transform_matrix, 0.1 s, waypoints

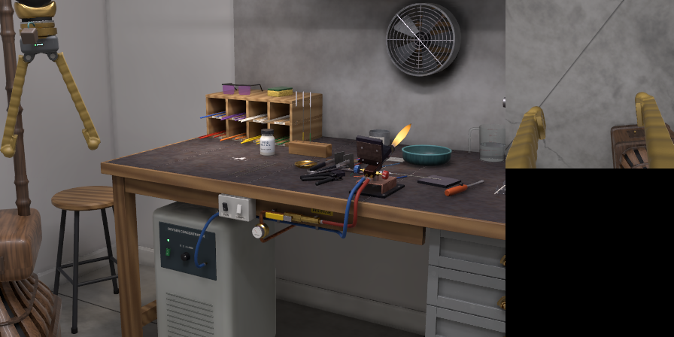R 800 354 1090, 2 3 -100, 4 -100 -3, 140. Camera 2232 477 1363, -95 19 -23, 20 98 -1
matrix: 0.999 0.036 0.016 0.800 0.036 -0.999 0.034 0.354 0.018 -0.033 -0.999 1.090; gripper: 0.140

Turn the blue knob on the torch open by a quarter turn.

matrix: 0.990 0.129 0.055 0.753 0.120 -0.983 0.136 0.412 0.072 -0.128 -0.989 1.082; gripper: 0.094
